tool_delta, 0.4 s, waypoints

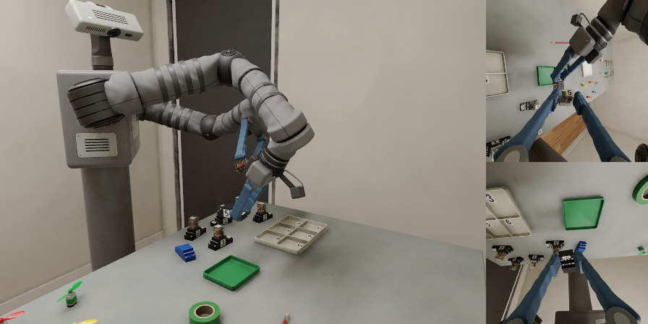R -4 291 762, -42 84 35, -55 7 -83, 29. L 8 180 860, -25 64 -73, -59 -70 -41, 27. Camera 444, 0 21 98, 100 0 0

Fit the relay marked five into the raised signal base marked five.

R482527507469489464472 L487564574485514580473
